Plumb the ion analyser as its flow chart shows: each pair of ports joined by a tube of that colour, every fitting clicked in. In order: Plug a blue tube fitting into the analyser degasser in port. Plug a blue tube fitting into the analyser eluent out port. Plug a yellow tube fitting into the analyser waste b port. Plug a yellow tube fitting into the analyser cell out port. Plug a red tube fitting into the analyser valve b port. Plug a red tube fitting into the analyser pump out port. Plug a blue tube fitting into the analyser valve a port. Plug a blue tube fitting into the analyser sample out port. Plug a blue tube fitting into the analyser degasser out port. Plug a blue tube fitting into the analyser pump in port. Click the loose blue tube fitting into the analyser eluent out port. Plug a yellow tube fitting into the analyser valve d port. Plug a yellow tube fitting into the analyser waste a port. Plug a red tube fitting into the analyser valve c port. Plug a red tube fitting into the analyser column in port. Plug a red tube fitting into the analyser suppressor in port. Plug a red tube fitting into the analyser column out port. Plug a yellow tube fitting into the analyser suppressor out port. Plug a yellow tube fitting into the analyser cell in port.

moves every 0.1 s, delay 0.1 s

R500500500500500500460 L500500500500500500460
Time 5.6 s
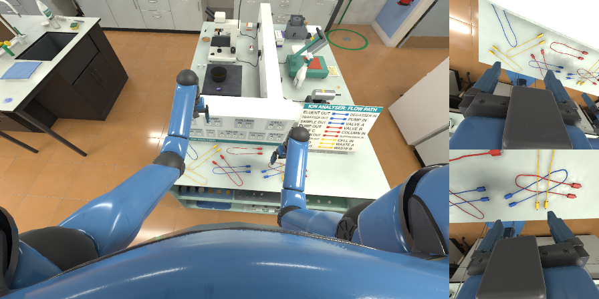C560 R573695345500600500600500508094e557649268 L466659381500600500600500508094e455624305

R500500500500497501460 L497501498502501499460
R500501501499492502460 L494501495505502499460
R500503501499484504500 L486502488509505498500
R501504502499475506460 L477503480513508498460
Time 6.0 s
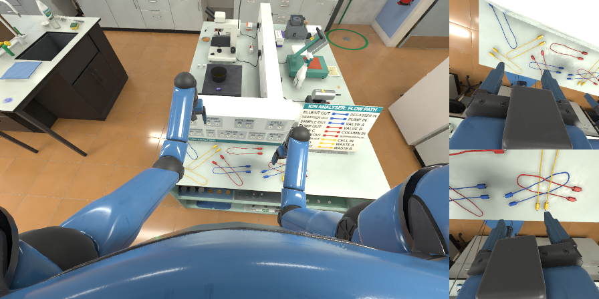C560 R573696345498600499599502517074e557649268 L464659379501600505600498505073e454626303

R501505502499469507463 L469504470513509498464
R501506503499466508500 L463503461511510498500
R501506503500465509500 L460503457509511499500
R501505503501465510500 L460503455507510500500
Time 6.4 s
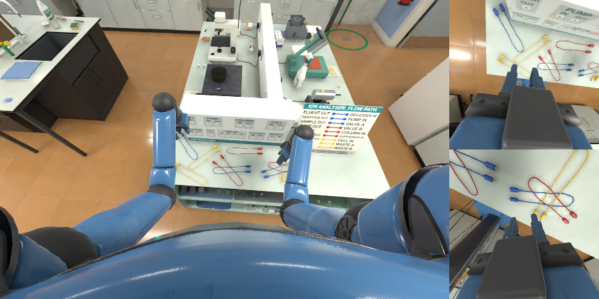C560 R574698346488599494579514560030e559648273 L450660365507597523599495490029e446640284

R501505503502466511500 L460502454506509500500
R502506504504466511500 L460502453506508500500
R502506504505466512500 L460502453506506500500
R501505503506467512500 L459501454507504501500
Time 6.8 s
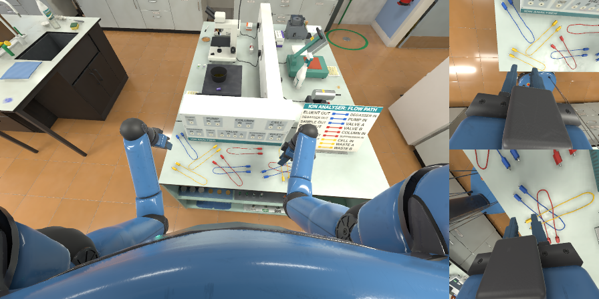C560 R574701348476596488534520592030e562646278 L432661345511594532597497477029e441648263

R501505503506467512500 L458501454507502501500
R501505503507467513500 L458502454507500500500
R501504504508470513500 L461502457506498499500
R502503503508474512500 L466502463505497499500
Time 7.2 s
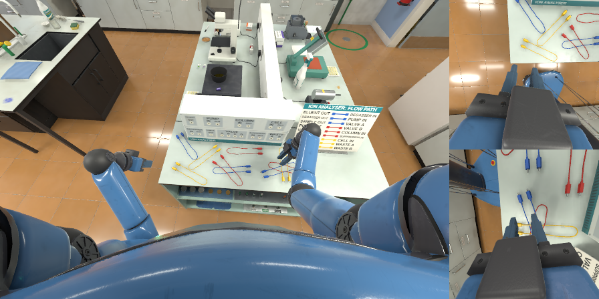C560 R575703349464592482482512598030e566643285 L414662325512590543597500475029e443651244

R502502502506480509500 L474502472504497500500
R501502502504487506500 L482501482503498500500
R500501501502494503500 L490500490
R500500500501498501500 L496500496500499500500
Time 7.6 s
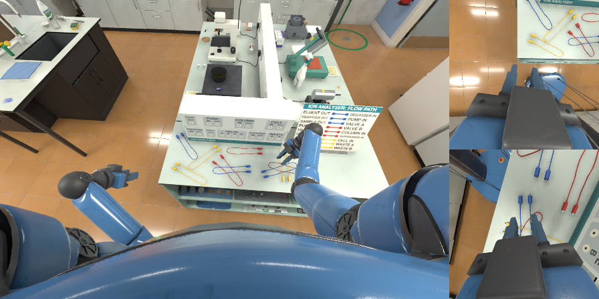C560 R575704350458588479457501590030e569640290 L404662314511587549597500478029e448651238

hold
hold
hold
B501505497
B505516490
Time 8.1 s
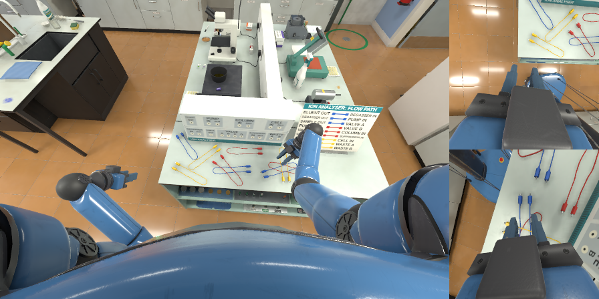C560 R575704350458588479456500590030e569640290 L404662313511587548598500478029e448651238

L498501500 B511530481
B515542473
B517549469
B517550469
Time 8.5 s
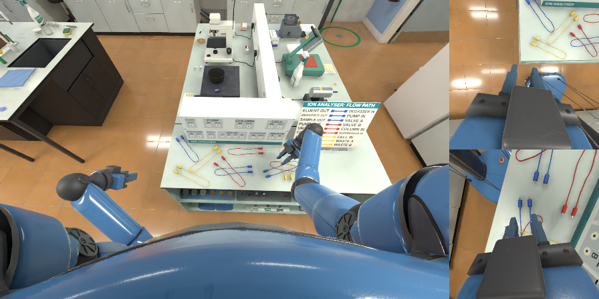C560 R574705351457588479456500590030e567640290 L403661314510587549598501478029e446651239

B516546471
B513536476
B508523484
hold
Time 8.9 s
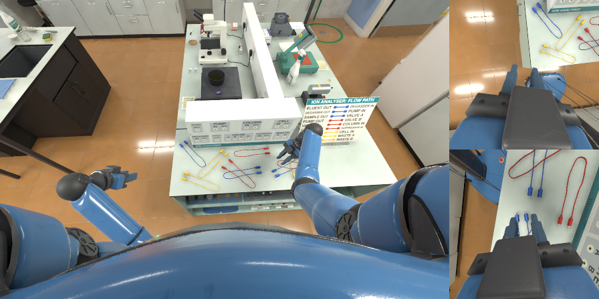C560 R577704350459589479456501590030e572640289 L405663313511587548598499478029e450651238

hold
hold
hold
hold
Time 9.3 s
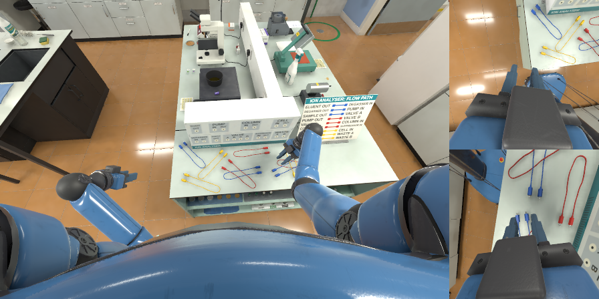C560 R575705350458588479456500590030e568640290 L403662313511587548598500478029e447651238

hold
hold
hold
hold
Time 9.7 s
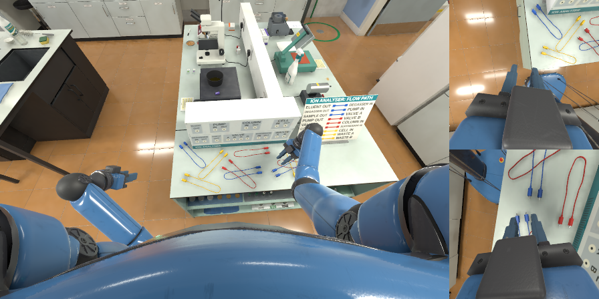C560 R576704350458588479456500590030e570640289 L404662313511587548598500478029e449651238

hold
hold
R499505500e500505500 L499505500e500505500
R499513500e500513500 L498514500e500513500
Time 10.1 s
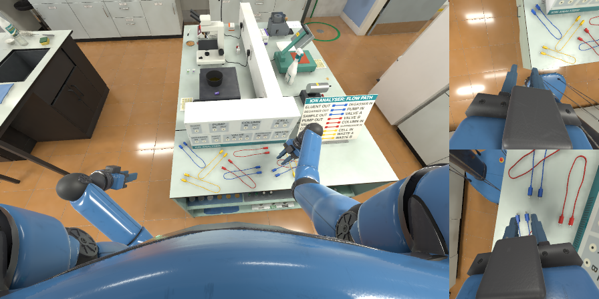C560 R575704350458588479456500590030e569640290 L404662313511587548598500478029e448651238

R499520500e500519500 L499521500e501519499
R500525500e500520501 L500525500e502520498
R501524500e500520501 L501523500e502520499
R501520500e500520500 L501520500e500520500
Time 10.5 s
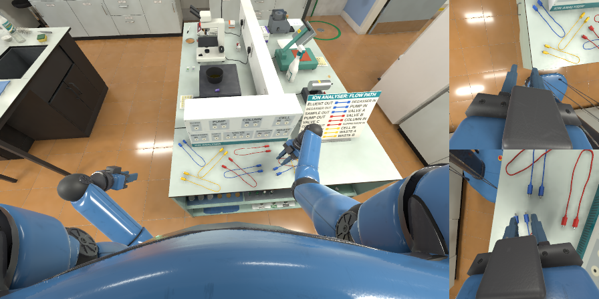C560 R575706350458588479456500590030e570640290 L404664313511587548598500478029e449651237

R500519500e500520500 L500520500e500520500
R499519500e500520500 L500519500e500520500
R499517500e500520499 L500517500e499520501
R500512500e499521499 L500513500e497520503
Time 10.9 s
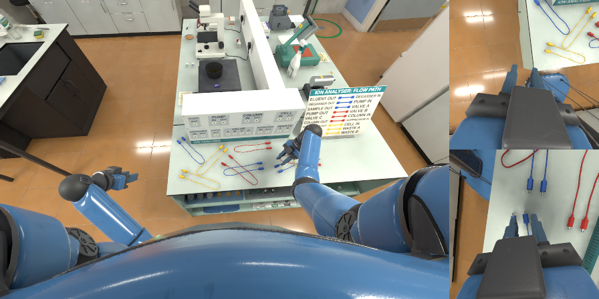C560 R575706350458588479456500590030e570640290 L404664313511587548598500478029e449651237

hold
hold
hold
R500501499
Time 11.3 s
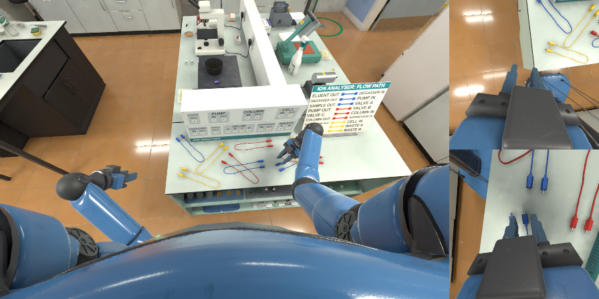C560 R575704350458588479456500590030e569640289 L404662313511587548598500478029e448651238

hold
R500503500
R500513500500501500500
R500521500
